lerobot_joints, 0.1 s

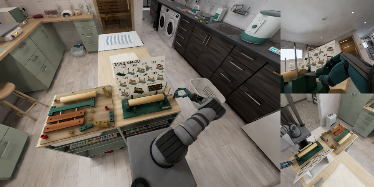R joints 70 76 14 64 65 103 -80, 403 -248 86, 13 97 -22, 87 0 50, 18, tips 13 22 104, 17 54 105, 3 51 105. Torso joints 580. Base. Head -13 52. Camera 13 140 685, 60 -14 -79, -23 -97 0
{"j1.pos": 70.0, "j2.pos": 76.1, "j3.pos": 13.9, "j4.pos": 63.6, "j5.pos": 65.5, "j6.pos": 103.4, "j7.pos": -79.9, "grip.pos": 22, "thumb_x.pos": 12.7, "thumb_y.pos": 22.1, "thumb_z.pos": 104.1, "index_x.pos": 17.1, "index_y.pos": 54.2, "index_z.pos": 105.4, "middle_x.pos": 2.6, "middle_y.pos": 50.6, "middle_z.pos": 104.7, "t1.pos": 579.9, "forward.pos": 0.0, "left.pos": 0.0, "turn_left.pos": 0.0, "pan.pos": -13.1, "tilt.pos": 51.9}

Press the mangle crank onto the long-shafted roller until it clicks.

{"j1.pos": 69.9, "j2.pos": 75.9, "j3.pos": 13.9, "j4.pos": 63.9, "j5.pos": 65.4, "j6.pos": 103.3, "j7.pos": -80.0, "grip.pos": 3, "thumb_x.pos": 18.0, "thumb_y.pos": 50.4, "thumb_z.pos": 92.8, "index_x.pos": 16.6, "index_y.pos": 34.4, "index_z.pos": 97.4, "middle_x.pos": 3.5, "middle_y.pos": 42.7, "middle_z.pos": 101.0, "t1.pos": 579.9, "forward.pos": 0.1, "left.pos": -0.2, "turn_left.pos": 0.0, "pan.pos": -13.2, "tilt.pos": 51.9}
